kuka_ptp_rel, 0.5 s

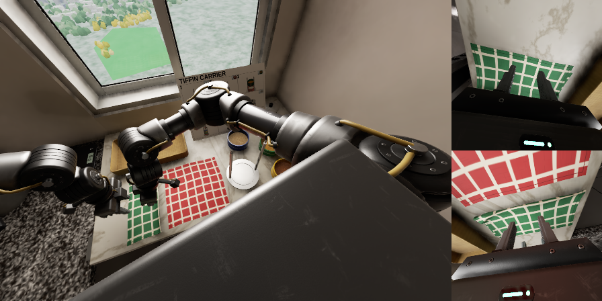R joints 75 -7 -96 95 -69 -22 109, 395 135 61, 7 32 -95, -98 22 0, 45. L joints 95 30 -122 121 -62 -11 75, 413 223 59, 0 0 -100, 98 -21 0, 45. Torso joints 845. Base. Camera 111 -35 642, 47 -27 -84, -50 -87 0

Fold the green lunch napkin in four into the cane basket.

R: PTP_REL {A1 -4.16, A2 -0.08, A3 -2.84, A4 -3.73, A5 4.15, A6 -2.26, A7 -6.01}
L: PTP_REL {A1 -5.26, A2 -0.26, A3 -1.02, A4 -3.36, A5 2.00, A6 -4.00, A7 -1.96}
